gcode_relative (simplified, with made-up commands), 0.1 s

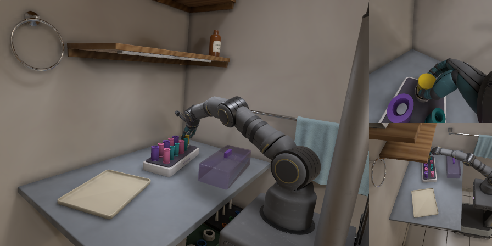R 672 -297 99, 50 3 -87, 4 -100 -1, 36, tips 13 14 104, 18 62 105, 3 62 105. Base. Camera -79 692 466, 60 -77 -23, -78 -62 6

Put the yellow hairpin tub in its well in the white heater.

G91 G1 X0.0 Y0.1 Z-2.3 A0.0 B0.0 C0.0 S21.7
